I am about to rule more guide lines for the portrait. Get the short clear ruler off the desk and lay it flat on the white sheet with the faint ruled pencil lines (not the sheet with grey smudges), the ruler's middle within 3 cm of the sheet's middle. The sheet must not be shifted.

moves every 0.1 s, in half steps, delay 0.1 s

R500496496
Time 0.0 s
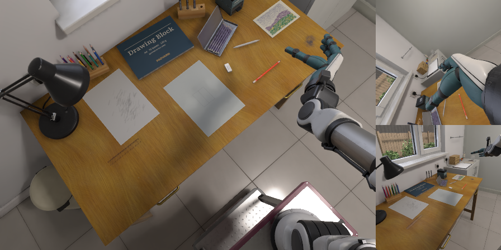C573 R573646347465527590594511533096t515488623i521606624m504606625r487607622e571566222

Rm500498500
Ri498500500m500481499r500489501
Ri496500500m500456485r500458494
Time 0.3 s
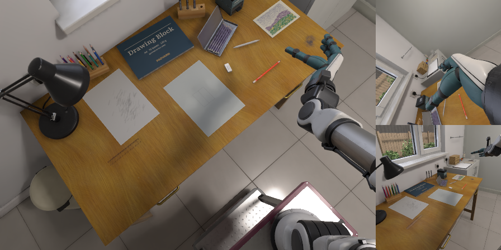C573 R573646346465527590594511533096t515488623i521606624m504602625r487605622e571566222

Ri495500500m502444462r502436467
Ri496500500m502457456r503447447
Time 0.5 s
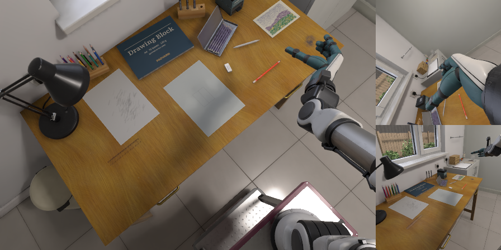C573 R573646346465527590594511533081t515488623i518606624m504563611r488565615e571566222

Rm502480467r502475456
Rr501495477
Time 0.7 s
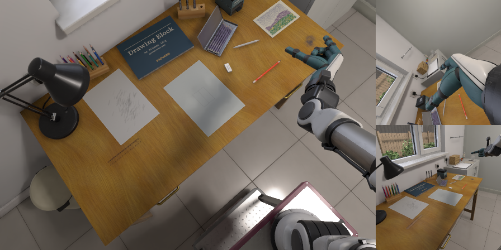C573 R573646346465527590594511533072t515488623i516605624m506544582r490540575e571566222

Rm500498493r500499493
Rt500501501i500498501m500500495r500500494
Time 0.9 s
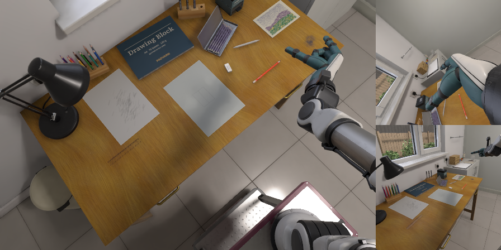C573 R573646346465527590594511533071t515488623i515605624m506543578r490539570e571566222

R490500496500498498500t500512502i500484500r500501496
R476504495500492496500t500512501
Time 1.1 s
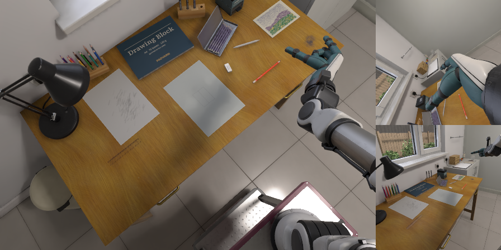C573 R573647346465527589594511534068t515490623i515601625m506543575r490540567e571566222

R450514493500484492500t500514501
R426522490498478488500i500489486
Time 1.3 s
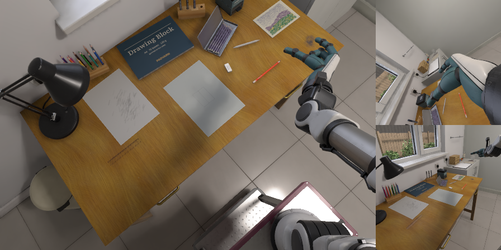C573 R568648346461528588592509538052t515499625i516589624m506544574r490540566e570566223

R406530487498472486500i501488483
R398532487498468484500t500500497i501490485
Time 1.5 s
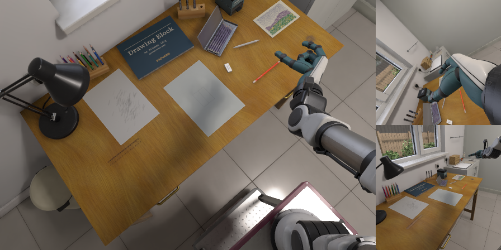C573 R558651345455531583588504547042t515504625i516580614m506544574r490540566e570566226

R398532485496466484500t500504494i501491494
R392534485496466484500t500510486i500497499
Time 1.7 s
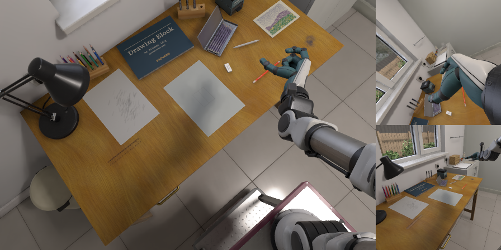C573 R548655344447535577582500557040t515505623i516576608m506544574r490540566e569567229

R396534483498466484500t500511483i500495500
R396536483498466484500t500510487i500496500
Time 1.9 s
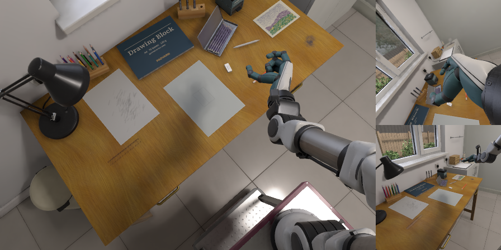C573 R537659342441539571575496566030t516514613i516573608m506544574r490540566e568567233

R396536481498466484500t501509493
R395538479496466484500t500503500i500498500
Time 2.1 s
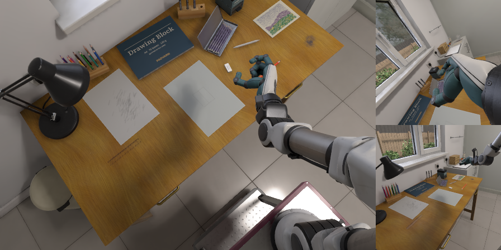C573 R526664340435543563566492574023t516518607i517570608m506544574r490540566e566568238

R399538479496466484500t500505499i501493498m500500498r500500498
R397538477498466482500t501502500i500499500m501500500r500500499
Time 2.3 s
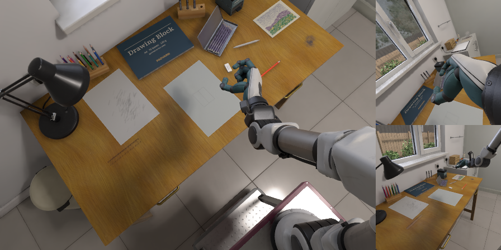C573 R515668338431548554557489582021t516520607i517569607m506544574r490540566e564569243

R399538477498466482500t501503499i500501500m500500501r501500500
R399540477498468484500t501502500r500500501
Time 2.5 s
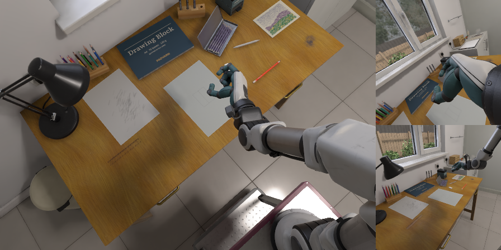C573 R504673335428553546546486588018t517523607i517568607m506543574r490540565e562571248

R401542475496468484500
R401544473496466484500
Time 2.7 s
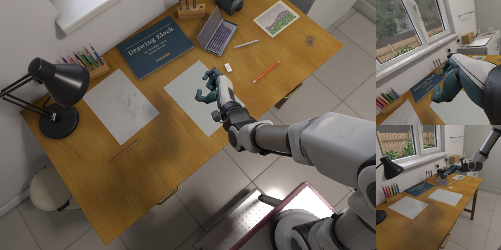C573 R494677333427557537535485592017t517524607i517569608m506544575r490540566e559573253

R399544471496466484500e473526555
R403544471498466484500
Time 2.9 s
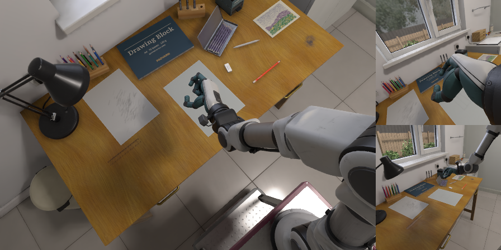C573 R484682330426562528523484596017t517524607i517570608m506544575r490540566e555576259

R403546469498466484500
R403550467498466484500
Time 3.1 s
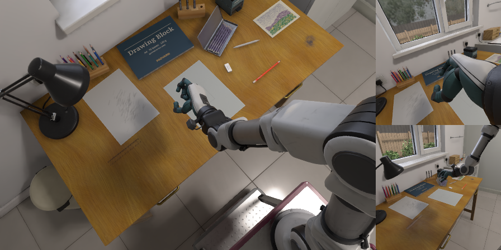C573 R474688326428566518510484598017t517524607i517570608m506544575r490540566e552579264

R405550465496468484500
R405554465496466482500
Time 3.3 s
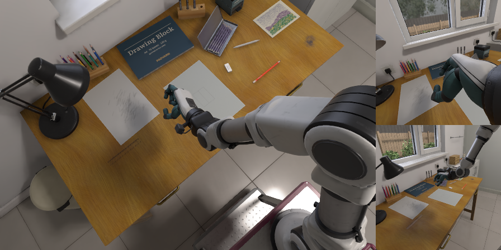C573 R464693323430571510498485599017t517524607i517570608m506544575r490540566e547582268

R409554464496466484500
R411556462498468484500
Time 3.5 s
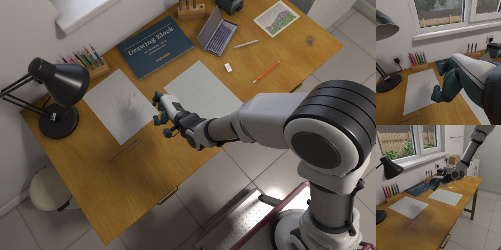C573 R455700319434575500485486598017t517524607i517570608m506544575r490540566e542586272

R413558460498468484500
R415562458498468484500
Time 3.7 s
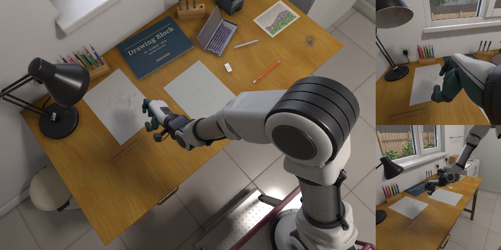C573 R446706315439579493473488596017t517524607i517570608m506544575r490540566e536591275

R419566456496466484500
R421570454496466484500
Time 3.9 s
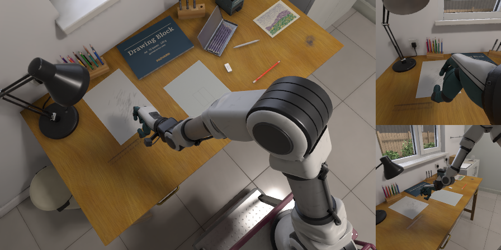C573 R438713310445582485462491592017t517524607i517570608m506544575r490540566e530596279

R427574452498466484500
R435576452498468484500
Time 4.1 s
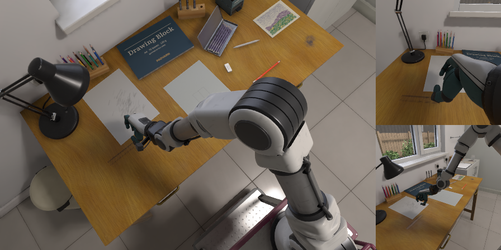C573 R430721305452585478451494587017t517524607i517570608m506544575r490540566e524602281

R441580452498472486500
R451580455498480490500
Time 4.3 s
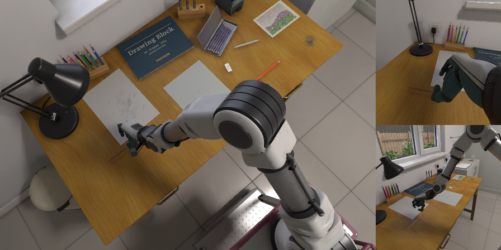C573 R424730300459587473441498581017t517524607i517570608m506544575r490540566e517609283

R467568463500488494500
R481552471
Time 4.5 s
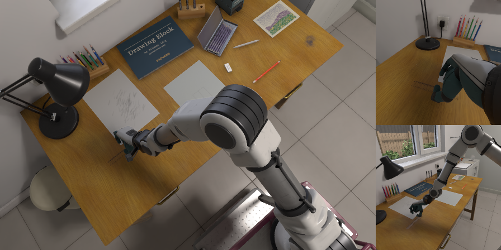C573 R421738296463588471437500578017t517524607i517570608m506544575r490540566e512615284

R492526484500500500500
hold
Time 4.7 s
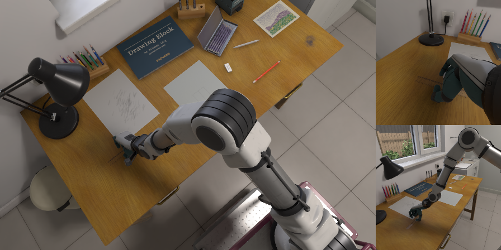C573 R420741294463588470437500578017t517524607i517570608m506544575r490540566e509617284

R500500498
hold
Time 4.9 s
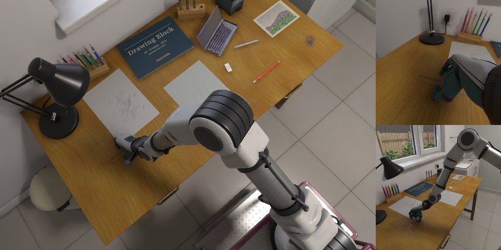C573 R419742294463588470437500578017t517524607i517570608m506544575r490540566e509617284

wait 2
R500496498
R502494498
R502492498
hold
